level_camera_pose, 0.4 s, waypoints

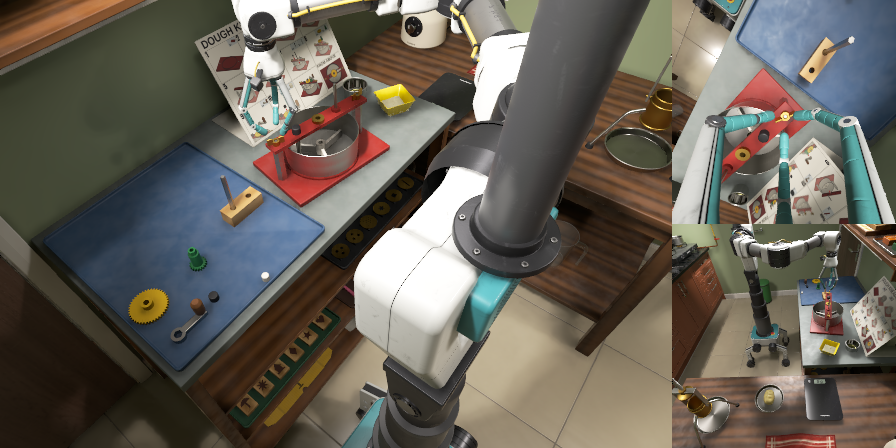R -172 655 821, -3 100 1, -83 -3 55, 34, tips 0 -23 199, 20 11 199, -20 12 200. Base. Camera 1677, -4 78 63, 100 5 0
R457664455497600501417497555034t500500500i500500500m500500500 B500500500

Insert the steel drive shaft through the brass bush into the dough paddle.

R430663427500600500402500518034
